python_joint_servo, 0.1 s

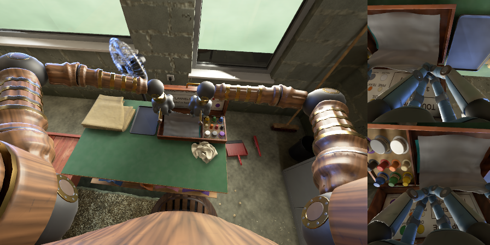R joints 36 74 -105 112 54 -76 37, 639 -44 981, 27 7 -96, 66 71 24, 0, tips 0 -9 181, 12 -2 181, -2 10 181, -14 3 182. L joints 43 88 -117 116 59 -60 38, 640 146 978, 27 -7 -96, -67 71 -23, 0, tips 0 10 180, 12 4 184, 1 -8 183, -10 -1 183. Torso joints 478. Camera 105 3 1708, 53 4 -85, 7 -100 0
right.servo_j([0.621, 1.297, -1.839, 1.959, 0.944, -1.327, 0.651])
right.gripper.move(0.000)
right.move_thumb(0.000, -0.009, 0.181)
right.move_index(0.012, -0.002, 0.181)
right.move_middle(-0.002, 0.010, 0.181)
right.move_ring(-0.014, 0.003, 0.182)
left.servo_j([0.757, 1.537, -2.037, 2.022, 1.037, -1.054, 0.656])
left.gripper.move(0.000)
left.move_thumb(0.000, 0.010, 0.180)
left.move_index(0.012, 0.004, 0.184)
left.move_middle(0.001, -0.008, 0.183)
left.move_ring(-0.010, -0.001, 0.183)
torso.move(0.478)

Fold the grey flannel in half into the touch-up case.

right.servo_j([0.626, 1.278, -1.865, 1.963, 0.861, -1.308, 0.679])
right.move_thumb(0.000, 0.020, 0.161)
right.move_index(-0.027, 0.000, 0.151)
right.move_middle(0.000, -0.030, 0.151)
right.move_ring(0.028, 0.000, 0.151)
left.servo_j([0.758, 1.508, -2.058, 2.024, 0.938, -1.054, 0.698])
left.move_thumb(0.000, -0.018, 0.161)
left.move_index(-0.037, 0.000, 0.151)
left.move_middle(0.000, 0.036, 0.152)
left.move_ring(0.033, 0.000, 0.152)
